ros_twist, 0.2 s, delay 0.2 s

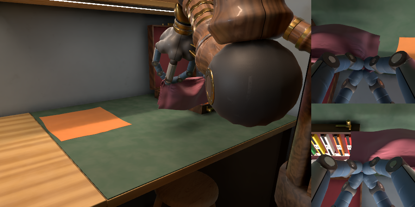R 512 -139 173, 48 5 -88, 50 81 32, 6, tips 0 -15 175, 11 -1 174, 0 11 174, -11 0 174. L 480 43 173, 50 -9 -86, -67 59 -45, 9, tips 0 15 176, 13 1 174, -1 -13 175, -12 -1 175. Base. Camera -223 471 324, 85 -46 -28, -47 -88 3

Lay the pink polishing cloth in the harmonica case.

right_twist: {linear: {x: 0.036, y: -0.135, z: 0.003}, angular: {x: -0.02, y: -0.07, z: 0.01}}
right_gripper: {position: 0.000}
right_thumb: {thumb_x: 0.000, thumb_y: 0.000, thumb_z: 0.000}
right_index: {index_x: 0.000, index_y: 0.000, index_z: 0.000}
right_middle: {middle_x: 0.000, middle_y: 0.000, middle_z: 0.000}
right_ring: {ring_x: 0.000, ring_y: 0.000, ring_z: 0.000}
left_twist: {linear: {x: 0.035, y: -0.134, z: 0.001}, angular: {x: 0.01, y: -0.03, z: 0.01}}
left_gripper: {position: 0.000}
left_thumb: {thumb_x: 0.000, thumb_y: 0.000, thumb_z: 0.000}
left_index: {index_x: 0.000, index_y: 0.000, index_z: 0.000}
left_middle: {middle_x: 0.000, middle_y: 0.000, middle_z: 0.000}
left_ring: {ring_x: 0.000, ring_y: 0.000, ring_z: 0.000}
cmd_vel: {linear: {x: 0.000, y: 0.000}, angular: {z: 0.00}}
